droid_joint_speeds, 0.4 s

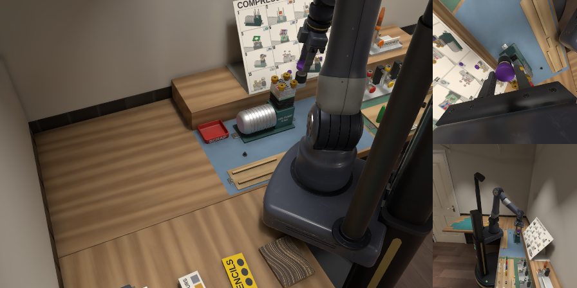R joints 66 17 104 9 60 79, 229 -304 223, 12 7 -99, -50 87 0, 41. Torso joints 580. Base. Camera -31 794 964, 32 -63 -71, -89 -46 1

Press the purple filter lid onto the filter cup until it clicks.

[-0.01, 0.05, 0.03, 0.01, -0.07, -0.01, 0.72, 0.000, 0.000, 0.000, 0.000]
